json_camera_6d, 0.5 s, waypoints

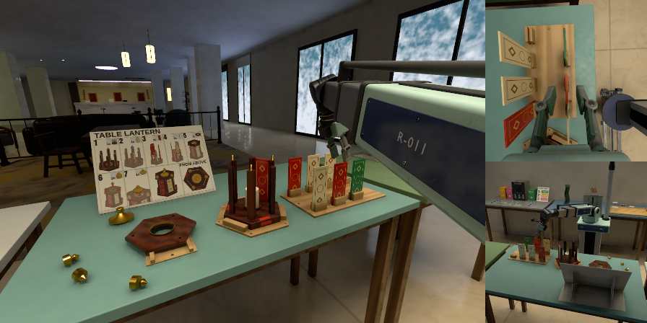R 325 -21 744, 38 83 41, 43 23 -87, 36. Camera 365, -2 -97 -26
{"arm": {"position": [0.325, -0.021, 0.744], "rotation": [0.815, -0.511, 0.272, 0.435, 0.230, -0.871], "gripper": 0.036}}

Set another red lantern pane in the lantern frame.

{"arm": {"position": [0.335, 0.018, 0.759], "rotation": [0.816, -0.511, 0.272, 0.435, 0.231, -0.871], "gripper": 0.036}}
